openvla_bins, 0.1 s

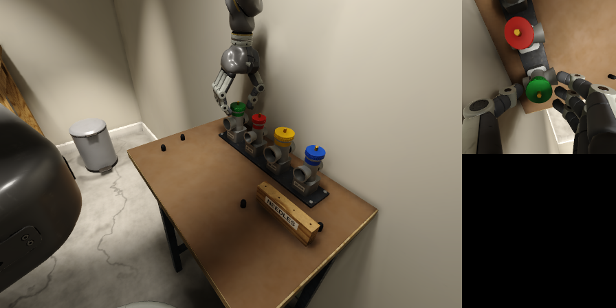R 23 -161 736, -4 82 58, -95 15 -27, 59, tips 0 -42 176, 30 40 178, 0 40 178, -30 40 178. Camera 458, 3 -79 -61

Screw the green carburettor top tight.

128 128 128 128 127 127 84 128 135 128 128 122 128 128 122 128 128 122 128
